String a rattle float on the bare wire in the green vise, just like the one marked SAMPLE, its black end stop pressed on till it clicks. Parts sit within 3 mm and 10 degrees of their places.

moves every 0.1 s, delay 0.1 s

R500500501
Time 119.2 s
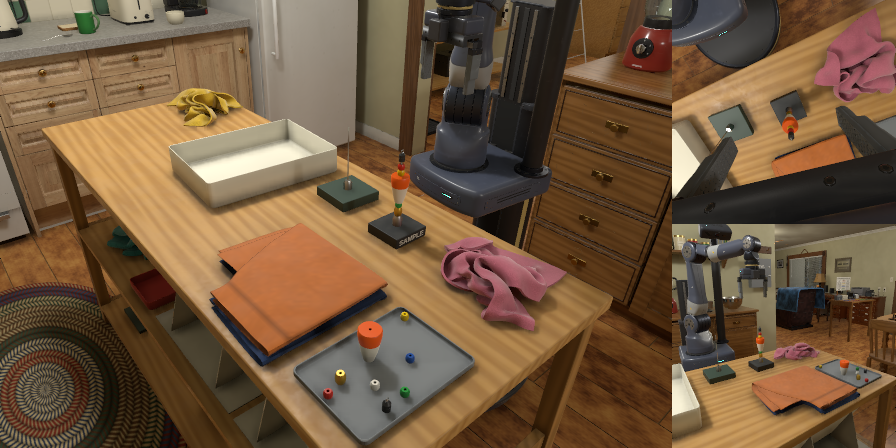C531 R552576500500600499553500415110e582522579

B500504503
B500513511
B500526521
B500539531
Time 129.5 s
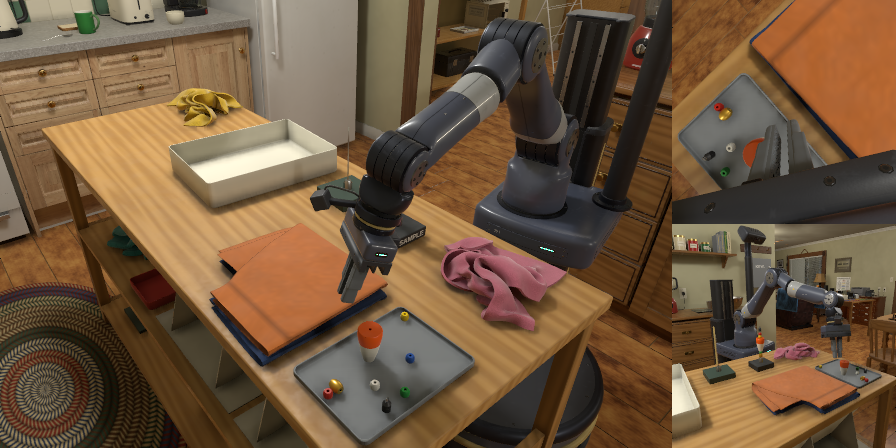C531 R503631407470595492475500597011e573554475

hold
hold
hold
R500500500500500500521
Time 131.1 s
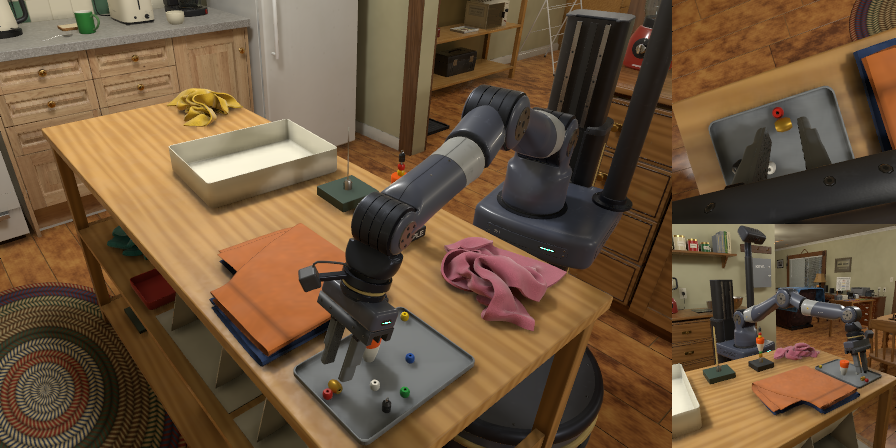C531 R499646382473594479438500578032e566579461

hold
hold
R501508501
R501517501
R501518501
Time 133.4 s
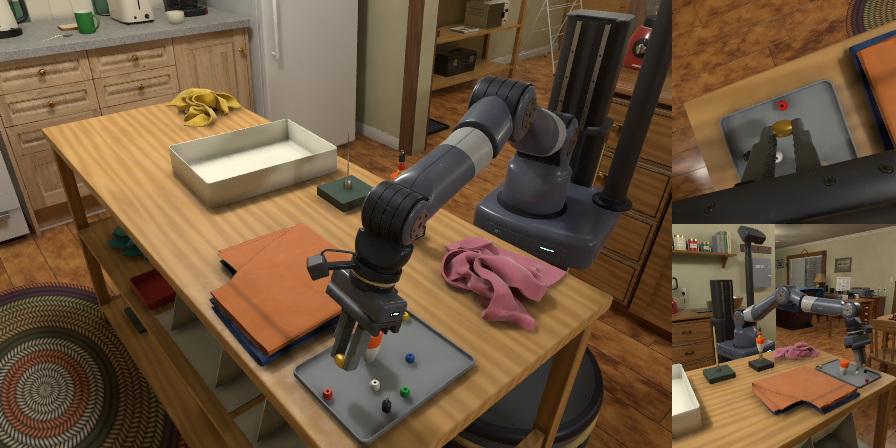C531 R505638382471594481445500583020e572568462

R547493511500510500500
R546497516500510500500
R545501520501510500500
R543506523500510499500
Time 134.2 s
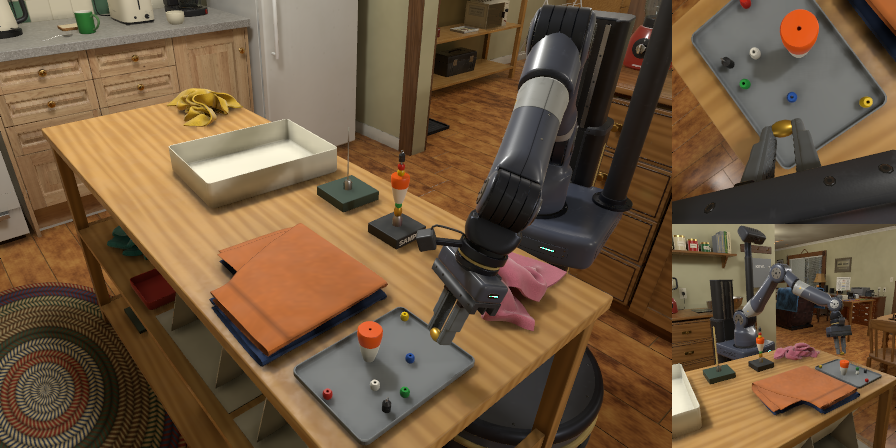C531 R540644396467594489470500595020e590548469

R501524502500501500500
R500513501
R501505501
hold
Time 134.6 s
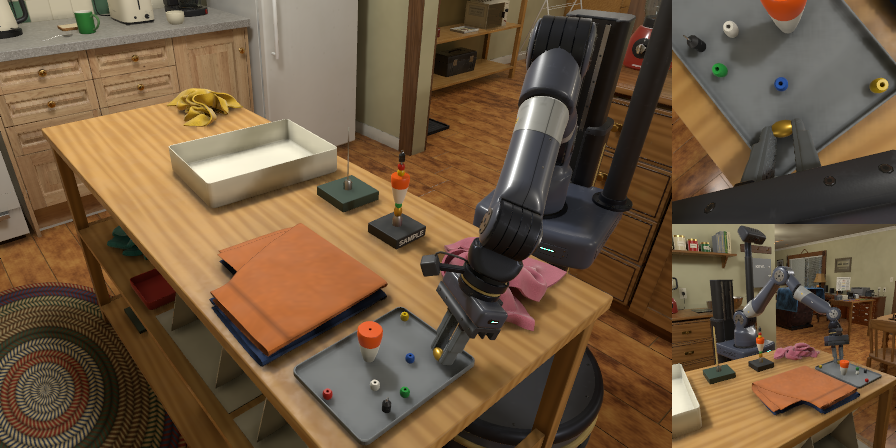C531 R541653397467594490471500596020e589551466

hold
R500499501500500499511
hold
hold
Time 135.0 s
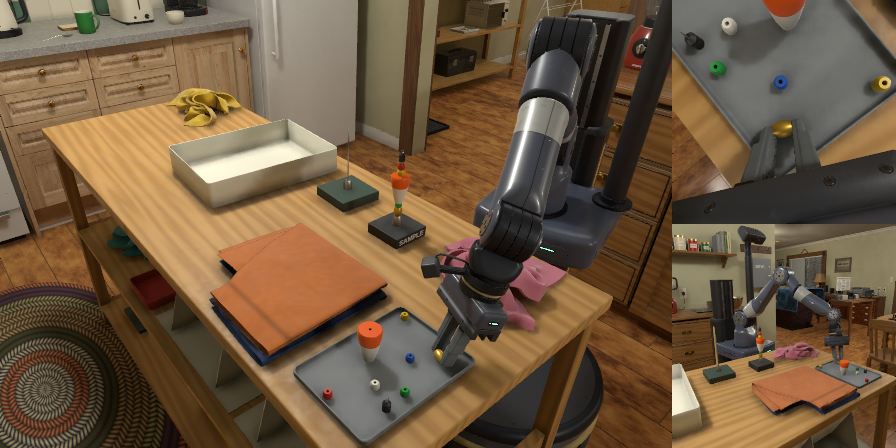C531 R541653397468594490471500596024e589551466

hold
R500498501
R500495501
R500491501
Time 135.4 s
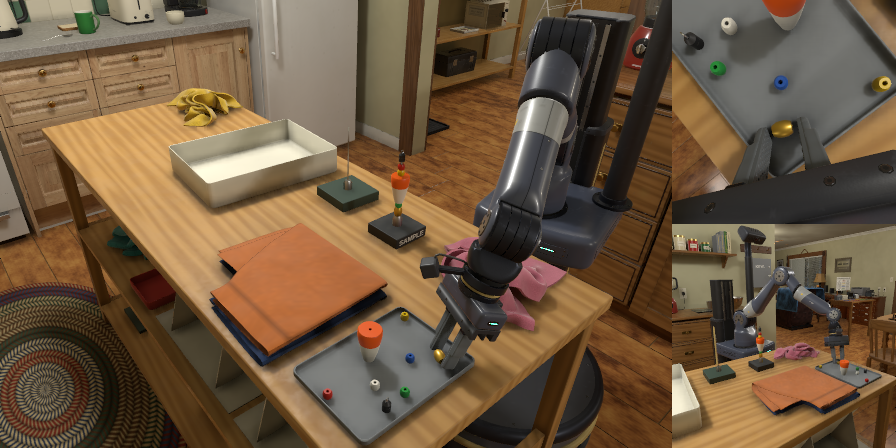C531 R541653397468594490471500596031e589551467

R500486502
R500483501500501500500
R500486501501507496500
R500490501501514491500
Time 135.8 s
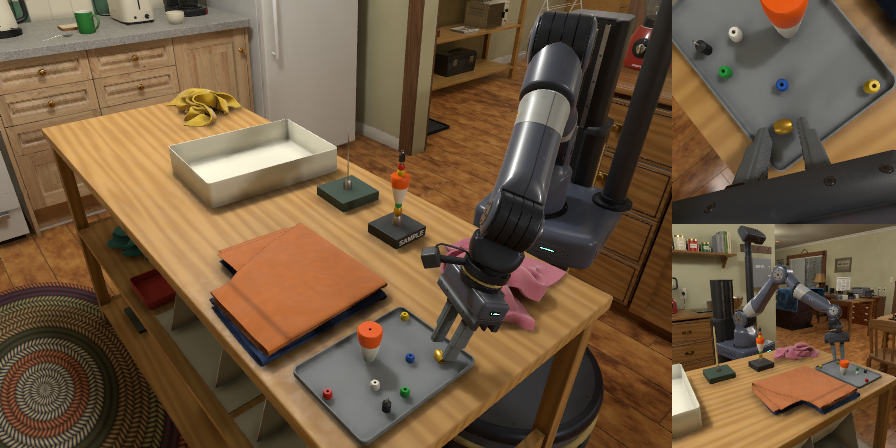C531 R541647397468594491473500596031e590549468

R499494500501519487500
R500495500501521485500
R500495500500523484500
R500495501499525484500
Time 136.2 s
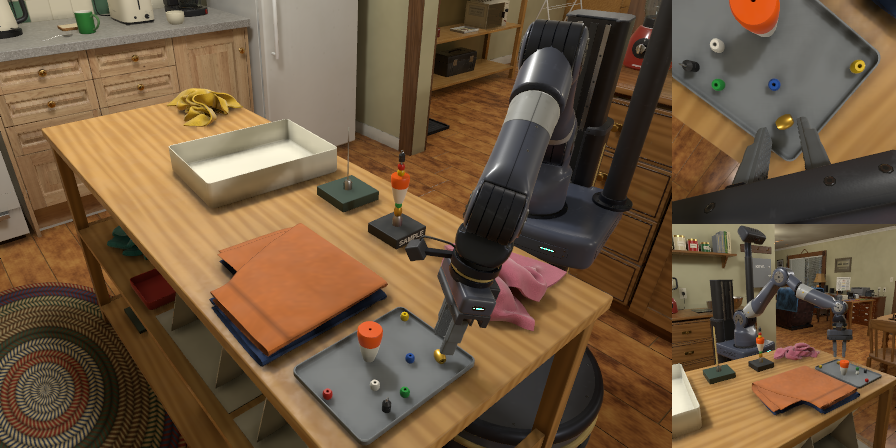C531 R541645396486599500502501600031e584555466

R500496501497526483500
R501496500495527482500
R500497500492528482500
R500498499491527484500
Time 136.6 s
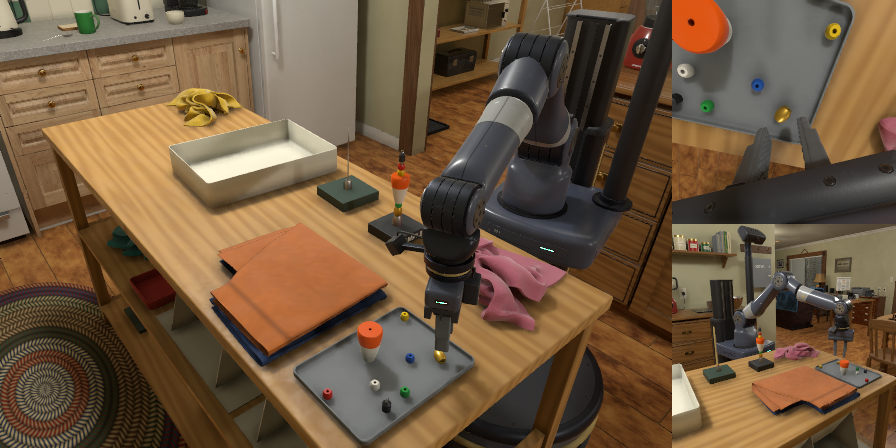C531 R541643396512599495541500591031e577558467

R500498500489527485500
R500498499488527486500
R500499500487527487500
R500500500486526489500
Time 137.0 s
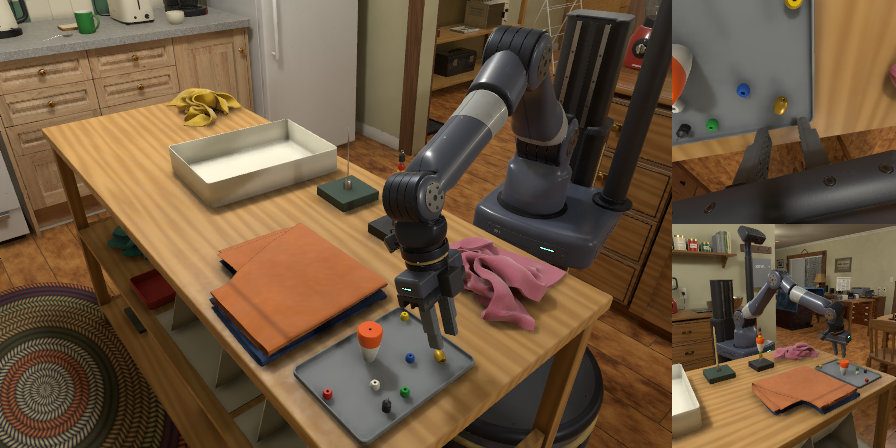C531 R541643395527592470574500567031e573554474

R500501500486524492500
R500501500487522494500
R500502500487520495500
R500503501489517496500
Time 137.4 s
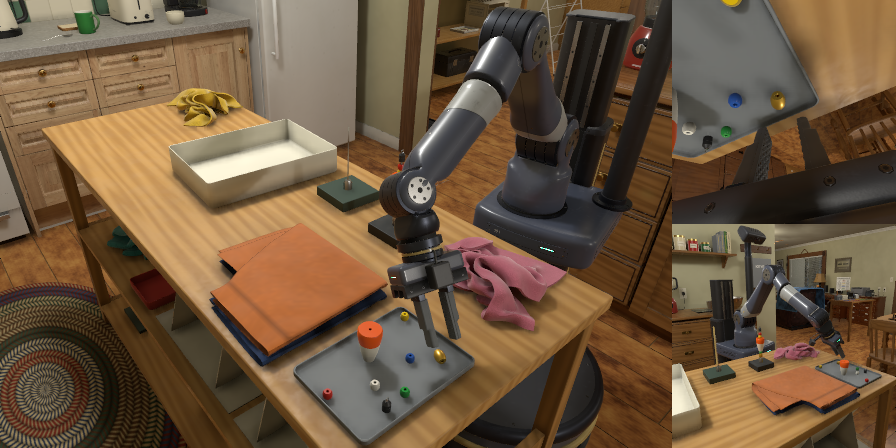C531 R541644395522580444593500537031e574548480

R500502501494510498500
hold
hold
R500499501
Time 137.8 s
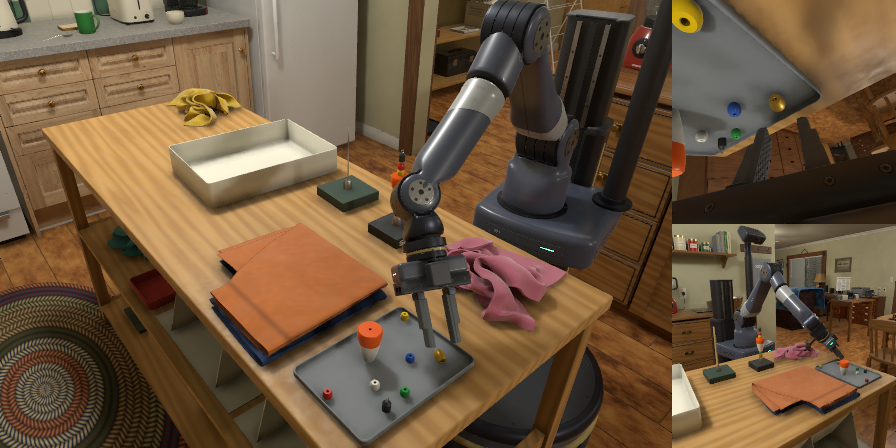C531 R541645395517574435597500525031e574547481

R500501501
R500509501500499500500
R501516501500498500500
R501518502500498500500
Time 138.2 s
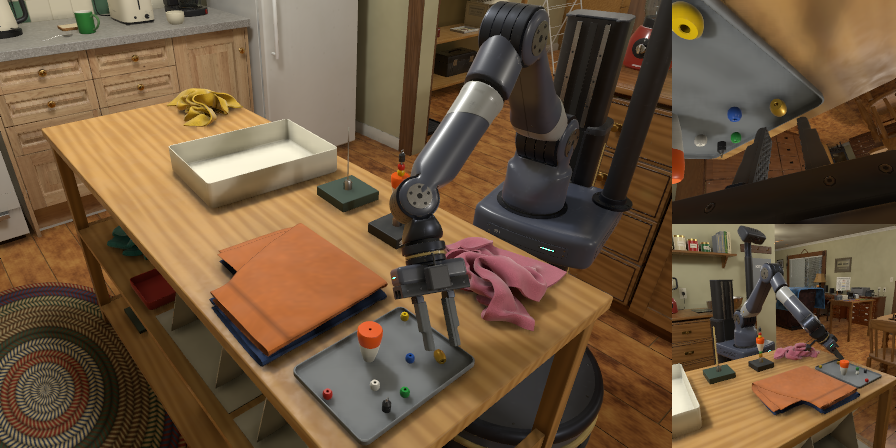C531 R541649395518574436596500527031e573549480

R500514502
R500508501
hold
hold
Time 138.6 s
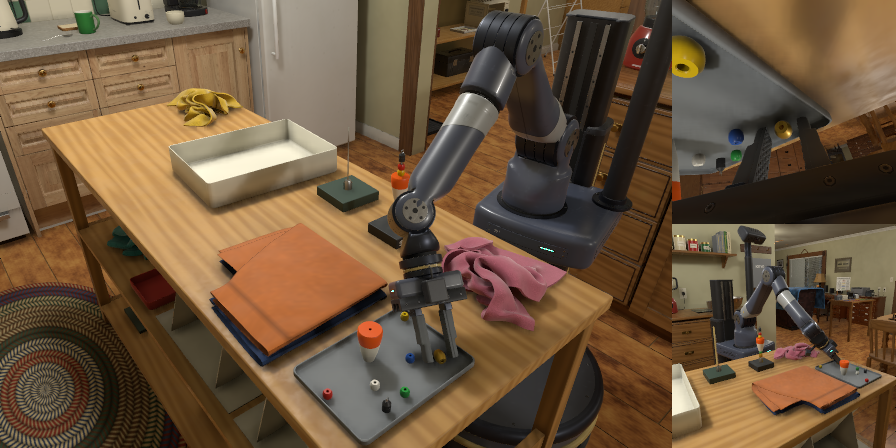C531 R541653395518574436596500527031e571551478

hold
R501499501500499500480
hold
R500499501
hold
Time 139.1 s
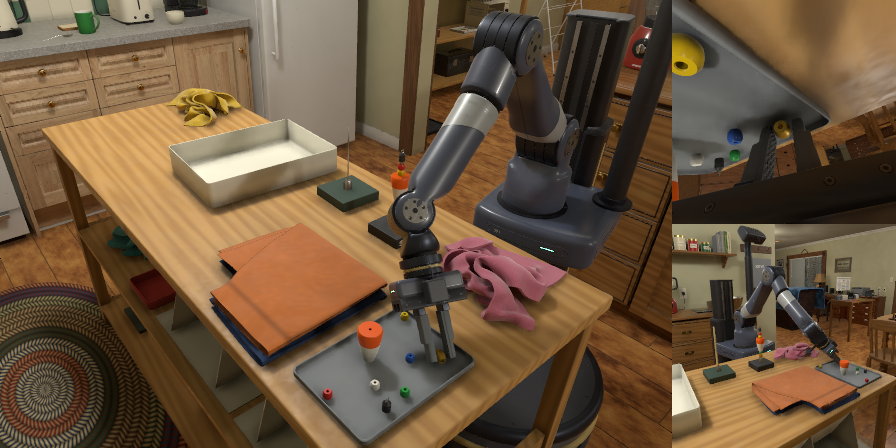C531 R541653395519574436596500528017e571552478

hold
hold
R500492501
R500480501
R499466504
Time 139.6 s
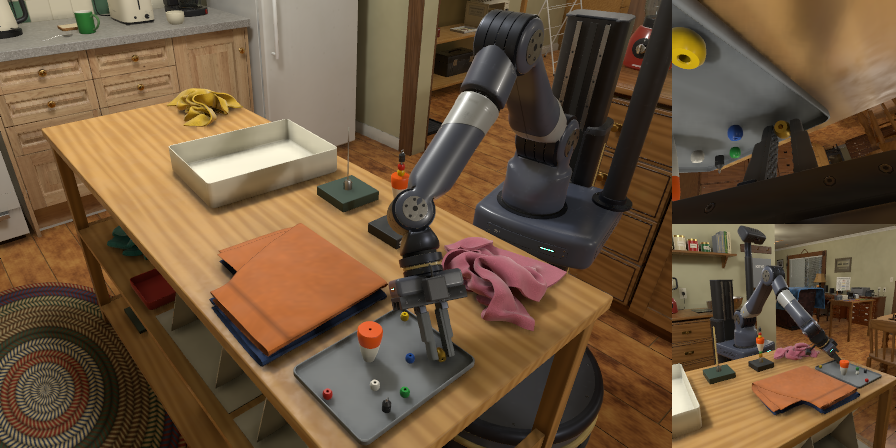C531 R541649395519574436596500528016e573550480

R499456509
R496452518503501501500
R493457529508503502500
R491465539512504503500
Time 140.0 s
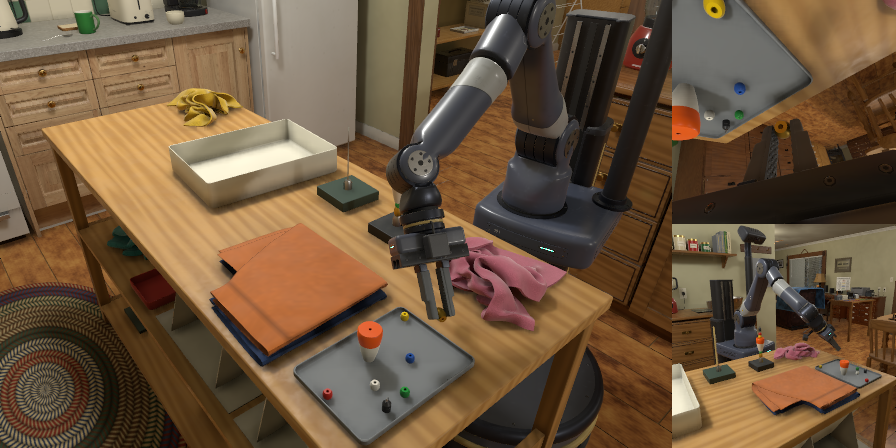C531 R539630402516578440597500526016e579539489

R489474547514504503500
R488482552516505503500
R487486555517505503500
R487488554518505503500
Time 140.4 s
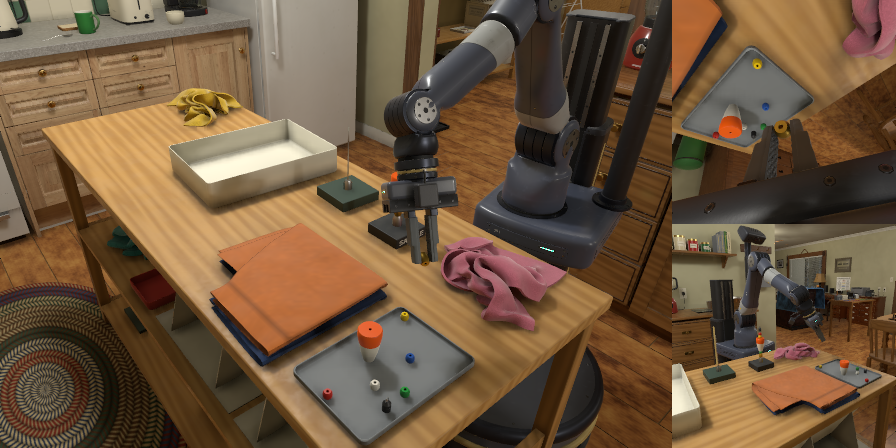C531 R533621424508590457598500519016e586532500

R487488554519505503500
R488488552519506502500
R488488551518506502500
R488489551518505501500
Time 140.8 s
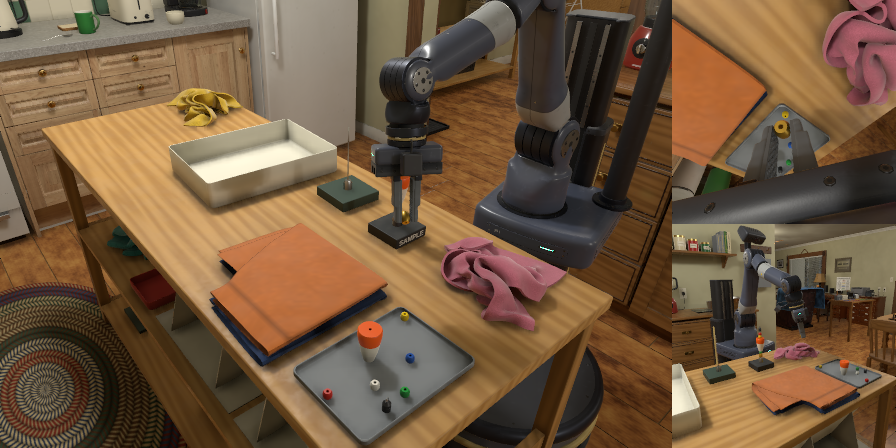C531 R527616447502598483600500510016e589529506

R489488551519505501500
R489488550519505501500
R490487549519505500500
R490487550519506500500
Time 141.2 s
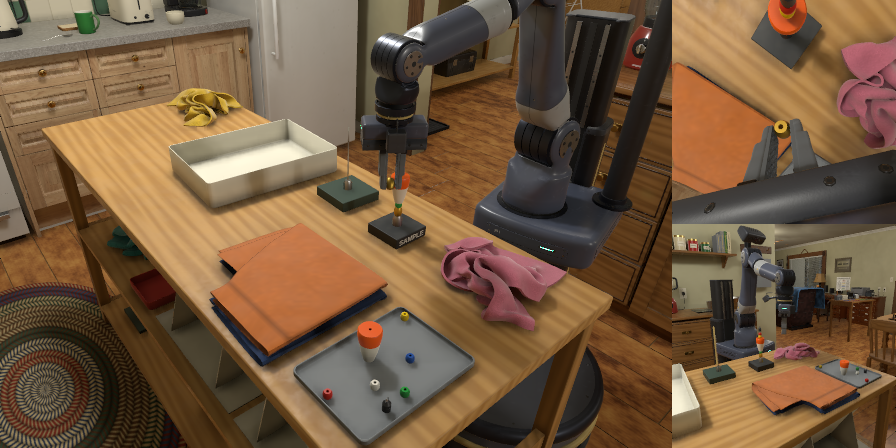C531 R522610468500600510600500502016e589528508

R489487550519506500500
R489486551518505499500
R489486552518505498500
R490486554519505498500
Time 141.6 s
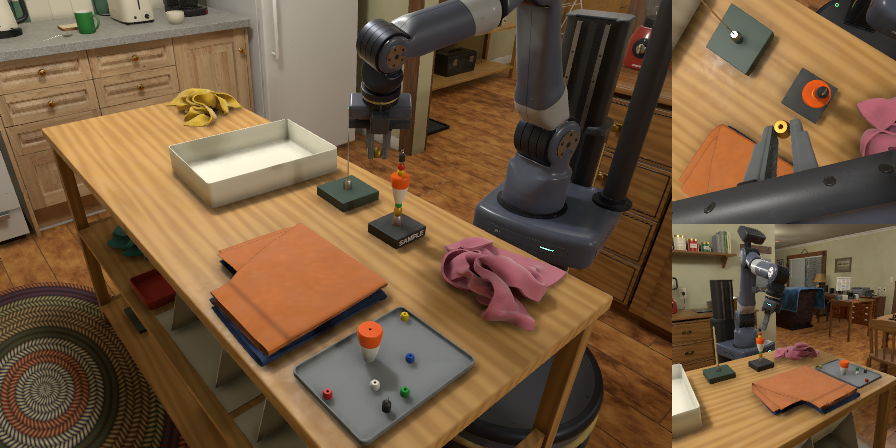C531 R517604490503594535600500493016e587529510

R489486555519505498500
R489489556518505498500
R489495556517505498500
R489502555515504497500
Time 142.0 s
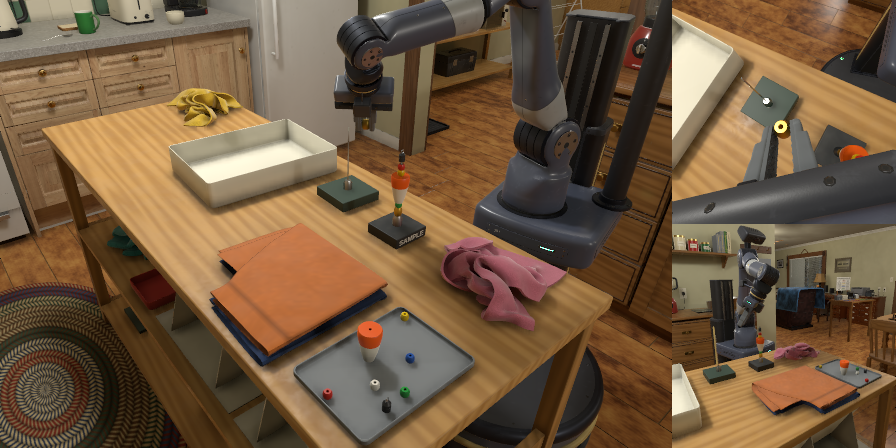C531 R513600514508581558599500485016e582530512

R489508553514504497500
R491512546511503498500
R493512534
R496509521502500499500
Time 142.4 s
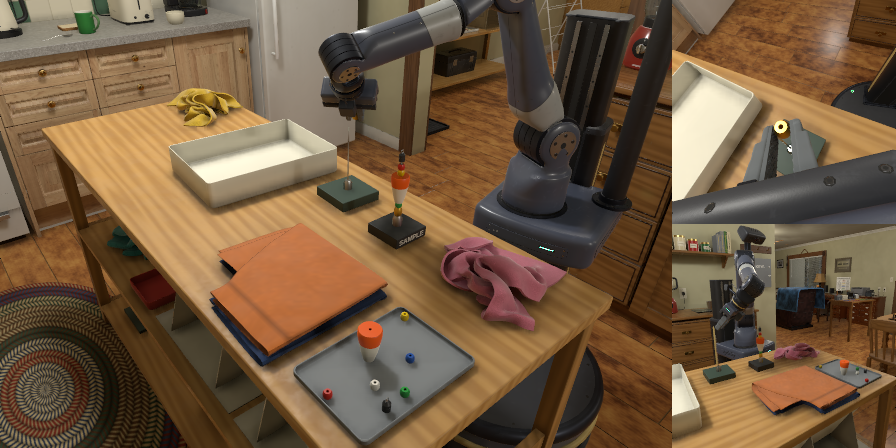C531 R508604533514572568598500480016e576532515

hold
hold
R500500500
hold
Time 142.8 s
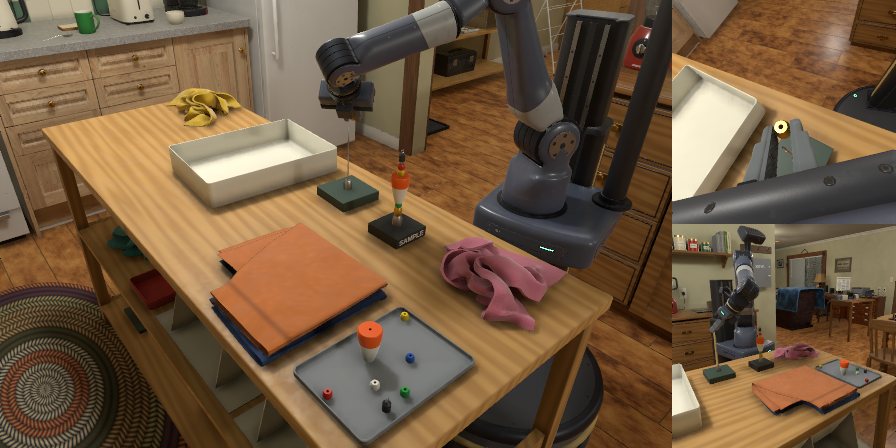C531 R508605535514571569598500480016e575533516

hold
hold
R501500499
hold
R500500500
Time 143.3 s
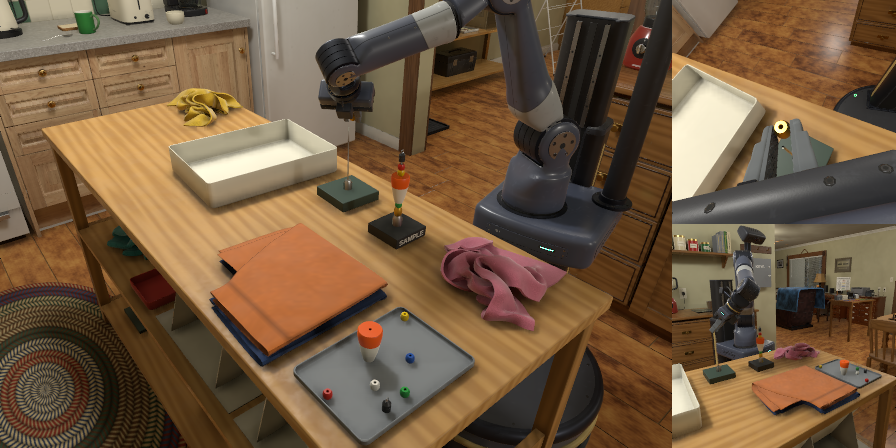C531 R508605535514571569598500480016e575533516

hold
hold
hold
R499501499
R498502497
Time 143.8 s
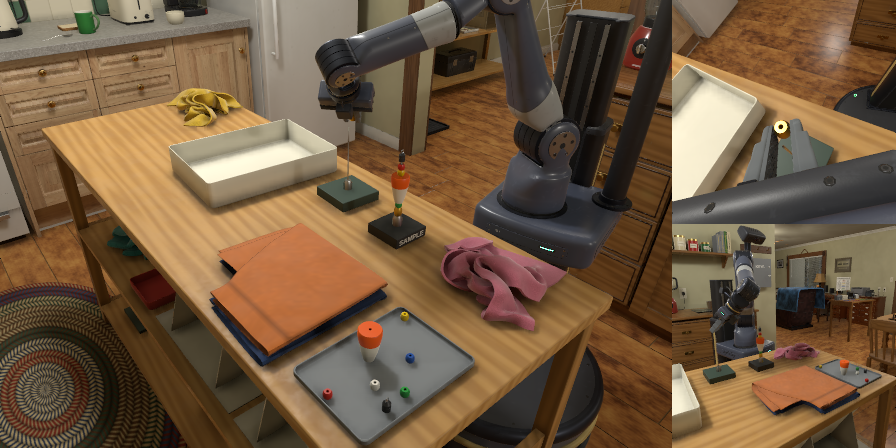C531 R507606535514571569598500480016e575533516

R497502496
R497502497
R497502497
R497502497
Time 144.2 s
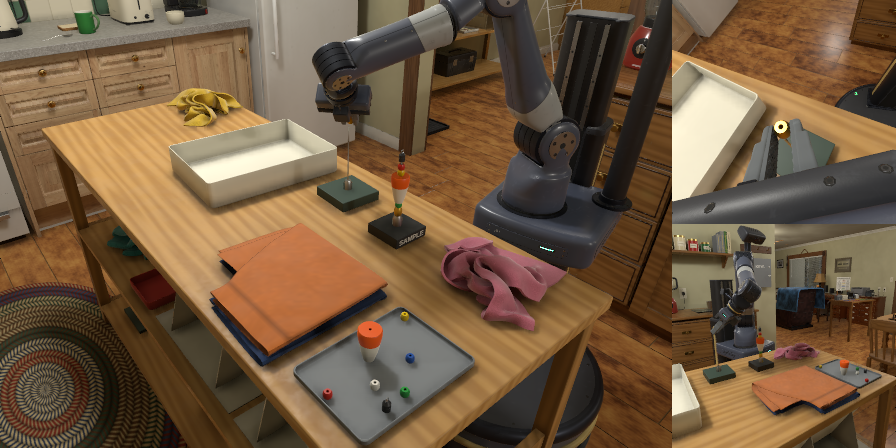C531 R506607533514571569598500480016e573534515

R498502498
R500503499
R501503500
R501502501
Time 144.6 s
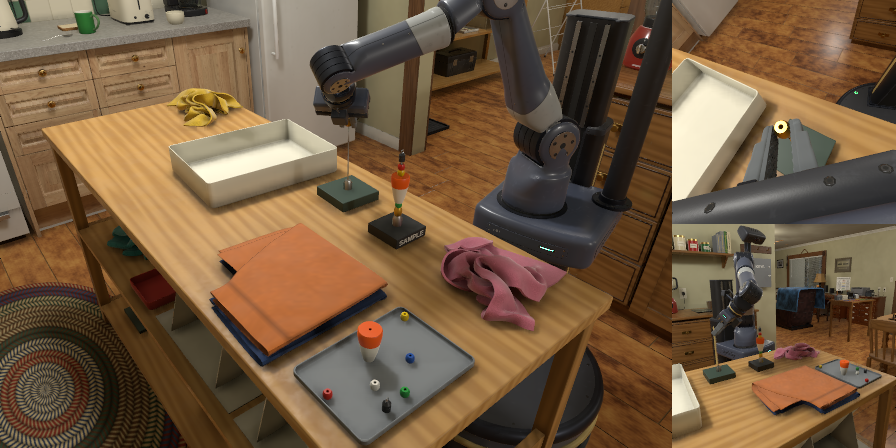C531 R505608532514571569598500480016e572535514

R500502501
R500502500
R501503500
R501503500
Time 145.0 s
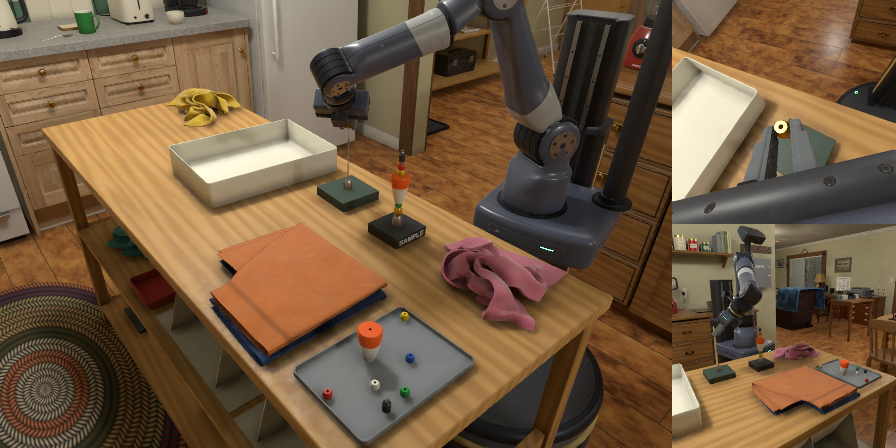C531 R505609533514571569598500480016e572535514

R500503500
R500504501
R501504501
hold
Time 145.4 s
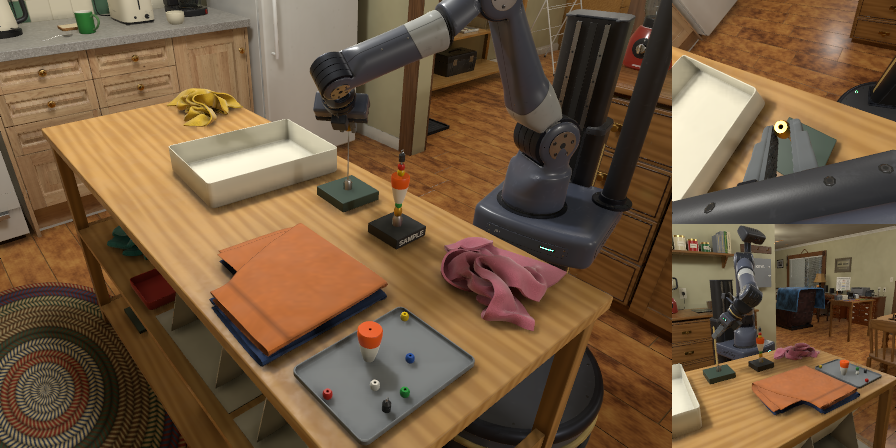C531 R505611533514571569598500480016e571536514

hold
hold
R501512500
R501526500
R500538500
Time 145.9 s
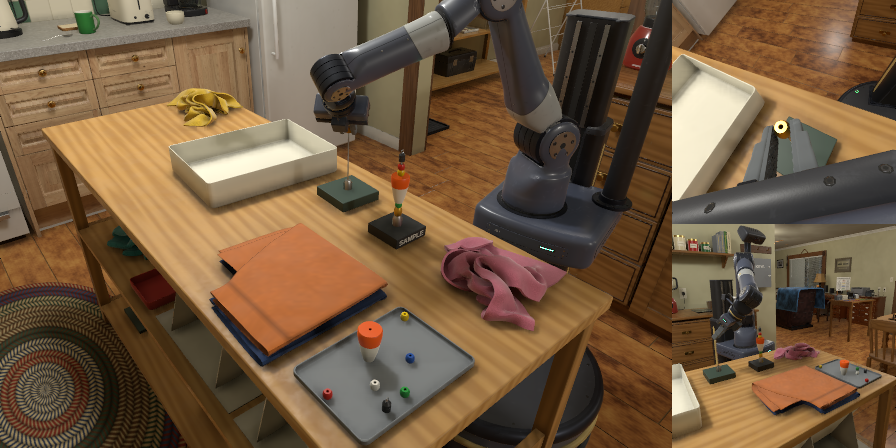C531 R505615533514571569598500480016e569537513

R500543500
R501544500
R501540500
R501531500
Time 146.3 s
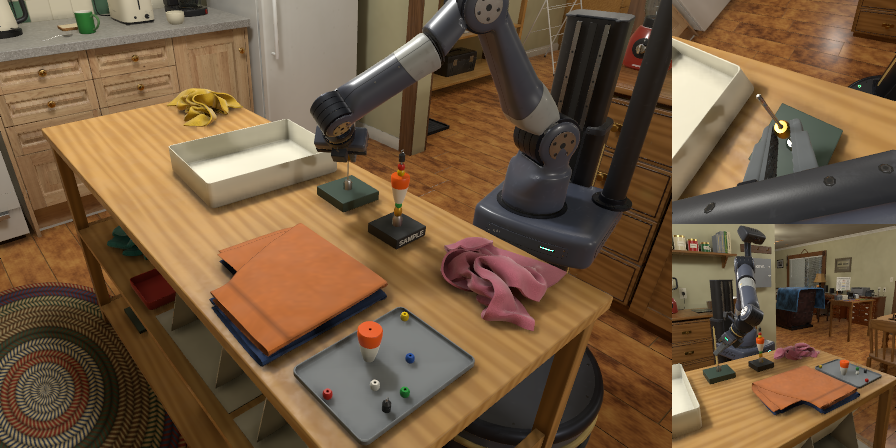C531 R505633532514571569598500480016e561543511

R501521500
R501510500
hold
hold
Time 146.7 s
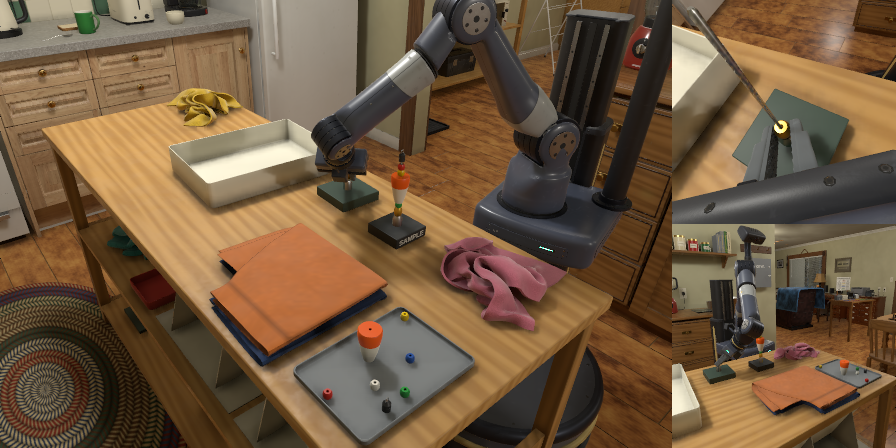C531 R505641532514571569598500481016e559545510

hold
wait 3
R501498501
hold
hold
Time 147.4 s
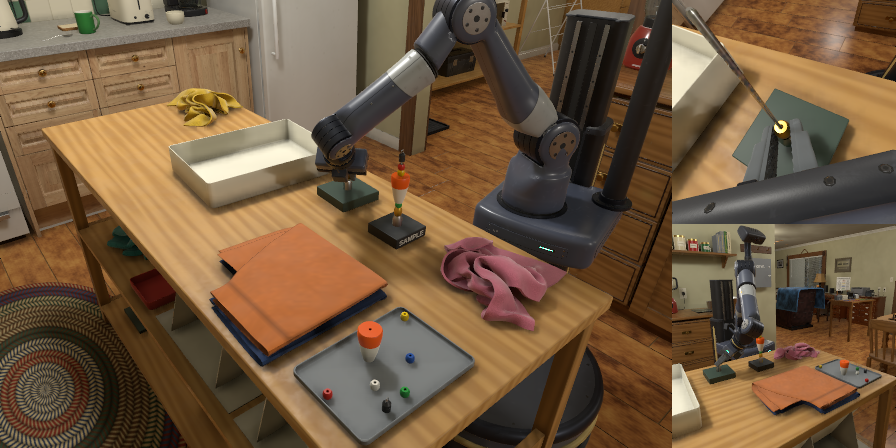C531 R505641532514571569598500481016e559545511

hold
R501500500500500500510
hold
hold
hold
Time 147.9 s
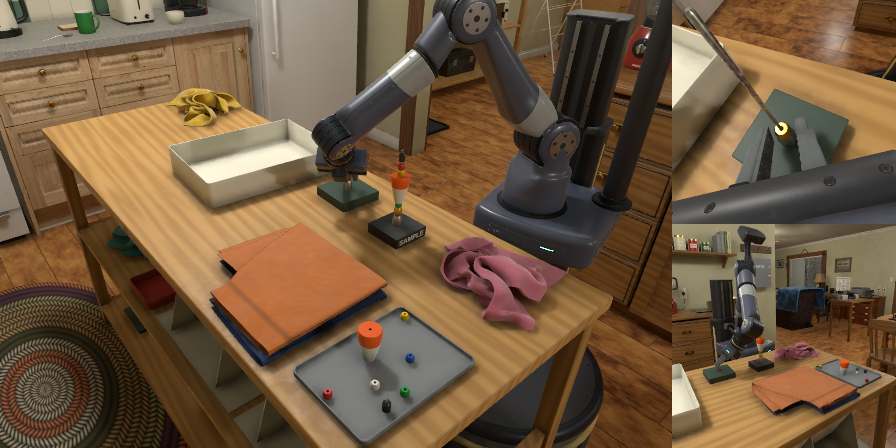C531 R505641532514571569598500481026e559545510

R501491501
R500476501
R500462500
R500453500
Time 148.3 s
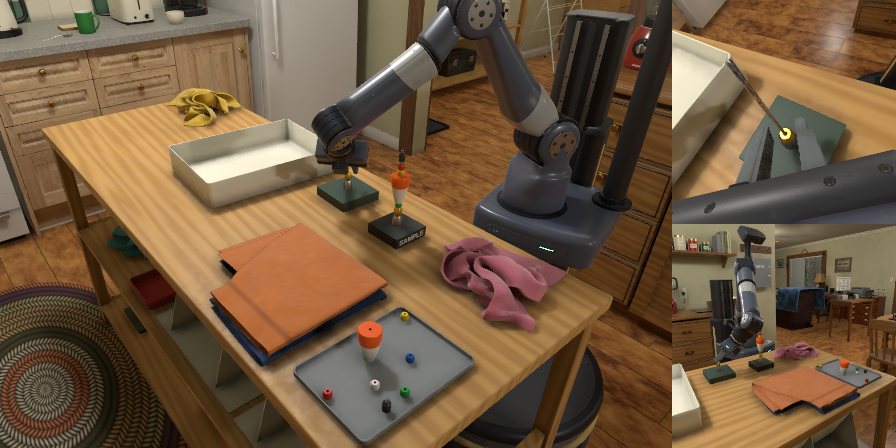C531 R505632533514571569598500481026e563541512

R501448500
R501446500
R501451494500498500500
R502459482499495500500
